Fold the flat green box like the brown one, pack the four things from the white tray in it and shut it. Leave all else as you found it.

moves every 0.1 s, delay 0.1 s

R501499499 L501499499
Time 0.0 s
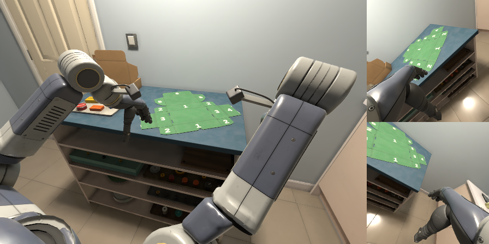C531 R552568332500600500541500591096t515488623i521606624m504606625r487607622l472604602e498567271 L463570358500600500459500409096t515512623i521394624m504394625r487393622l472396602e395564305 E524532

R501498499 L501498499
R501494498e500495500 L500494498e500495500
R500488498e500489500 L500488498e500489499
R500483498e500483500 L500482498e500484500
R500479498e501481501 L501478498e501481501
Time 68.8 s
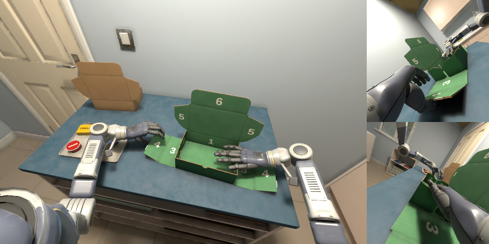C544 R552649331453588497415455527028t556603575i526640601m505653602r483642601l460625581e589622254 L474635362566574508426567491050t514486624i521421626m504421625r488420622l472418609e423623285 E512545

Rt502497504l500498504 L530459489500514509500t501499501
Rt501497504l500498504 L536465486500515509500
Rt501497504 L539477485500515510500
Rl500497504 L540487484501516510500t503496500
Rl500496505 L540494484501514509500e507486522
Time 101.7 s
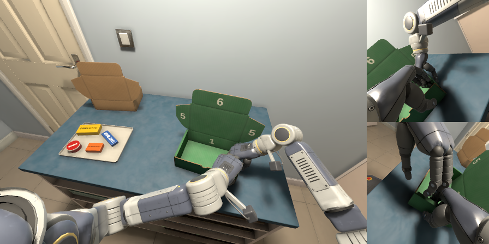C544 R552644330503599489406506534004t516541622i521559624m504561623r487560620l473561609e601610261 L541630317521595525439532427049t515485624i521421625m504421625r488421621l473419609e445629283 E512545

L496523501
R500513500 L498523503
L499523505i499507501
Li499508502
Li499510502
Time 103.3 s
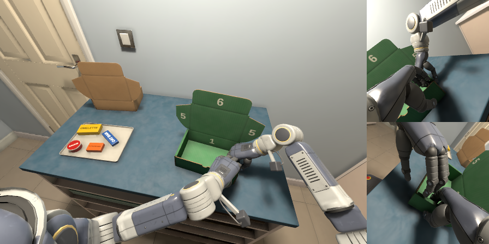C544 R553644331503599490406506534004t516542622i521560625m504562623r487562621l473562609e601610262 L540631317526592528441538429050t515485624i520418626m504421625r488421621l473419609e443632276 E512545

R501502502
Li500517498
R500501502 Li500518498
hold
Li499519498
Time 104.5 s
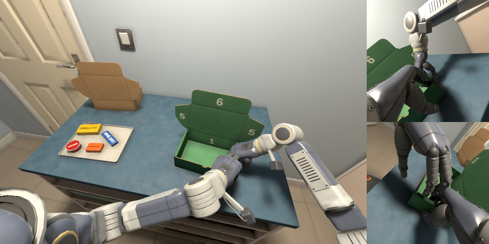C545 R552644331501599488406505534009t516539622i522563625m504564624r488564621l473563609e600609260 L541627316520595524439532427077t515502625i520415628m504405625r488406622l473406607e447628285 E512545

R499477497502500505500t499485501i500511500m500511501r500510500l500510500 L483482499500503501500i501490498m500497500
R500467497503500507500t499478501i499515500m500516501r500515500l500515500 L471488501500506501500i501493498m500499500r500498500e480503489
R500465498504500508500t499481501m500512501r500511501 L461491504500508501500i500496499m500501500r500501500l499498499e472507476
R500467500503500508500t500489501m500504501l499508500 L455493508499507500500m500501500e473509466
R501470500503500508500t500496501m500500501 L454493510499506500500e478507465
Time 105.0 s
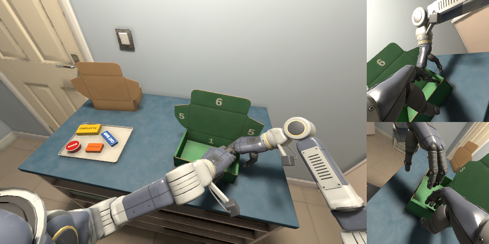C544 R552629330490599493406493534046t515518624i521578625m504579625r488579622l473579609e603608260 L527620318521595522432531433084t515503624i521404626m504403625r488402622l473405607e437630277 E512545

R506474496503503507500 L456492513500504500500e482503475
R513479491504506505500 L457491516499503501500e483499489
R522482485505510503500 L456491518498502502500e481495500
R530483480506514502500 L455491520498501503500e478492506
R533485477506516501500 L455492520498501503500e476490508
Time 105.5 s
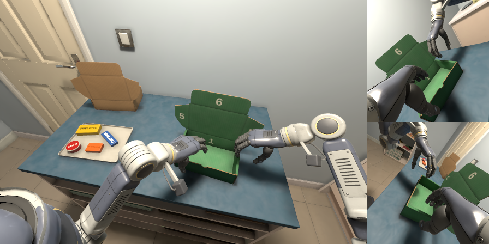C544 R559617326480598503412481543048t515515624i521579625m504579626r488579622l472581609e605611249 L503616327522596519428529437084t515503624i521404626m504403625r488403622l473405607e427629271 E512545

R533488477505517500500 L454493519498501502500e475490507
R528491480504516500500 L453495519498501502500e478491503
R522493483502513500500 L453497518498500503500e481491500
R518495486501512500500 L454499517498498503500e483491498
R515497487500512500500 L454500516497497502500e484493498
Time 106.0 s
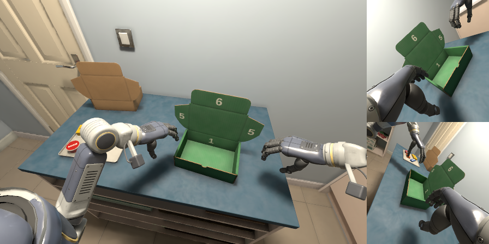C544 R575611316482597517430475567048t515515624i521579625m504579626r488579622l472581609e601617233 L475613338517597515426523436084t515503624i521404626m504403625r488403622l473405607e416624272 E512545

R514497487500511500500 L454500515497495502500e485493498
R514496488500510500500 L453500514497493502500e485492498
R513497488500510500500 L453501514497491502500e486492497
R512497488499511500500 L454501514497489502500
R511497488499511500500 L453500514497487503500
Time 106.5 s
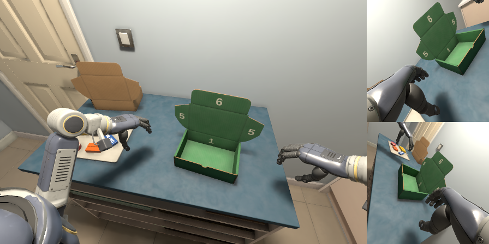C544 R582609310485597520443475579048t515515624i521579625m504579626r488579622l472581609e598619227 L452613346513599511434517427084t515503624i521404626m504403625r488403622l473405607e408620271 E512545

R511498489500510500500 L453501513496486503500
R510498490500509500500 L453501512496484502500
R508498490499509499500 L453501512497483502500e488491499
R506498490499509499500 L455502511497482503500e488491499
R505499491499509500500 L456502510496481503500e491491501
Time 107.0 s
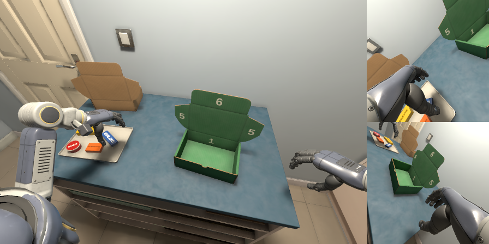C544 R588608305490597521459476588048t515515624i521579625m504579626r488579622l472581609e594622222 L426613353506600507458509410084t515503624i521404626m504403625r488403622l473405607e402615270 E512545

R504499493499508500500 L458501509496482502500e492492502
R503499494499507499500 L460502509497482502500e492492502
R501499494498507499500 L461502508497482502500
R500499494498506500500 L463502507497482502500
R500500496499504500500 L476501504498488502500
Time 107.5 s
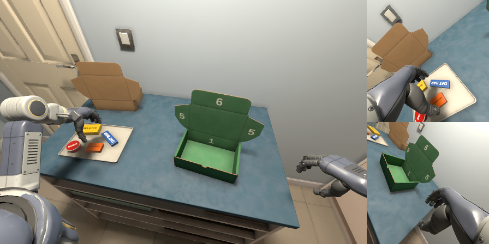C544 R590608301494598520473479594048t515515624i521579625m504579626r488579622l472581609e592623221 L402615359501600500494500400084t515503624i521404626m504403625r488403622l473405607e398611272 E512545

L491500501
hold
hold
hold
hold
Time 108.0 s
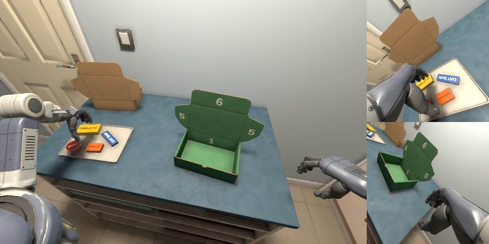C544 R590608301494598520475479594048t515515624i521579625m504579626r488579622l472581609e591623221 L399615359500600500498500400084t515503624i521404626m504403625r488403622l473405607e398610272 E512545

L501500498
R500500498 L502499498
L502499498500499500500
hold
hold
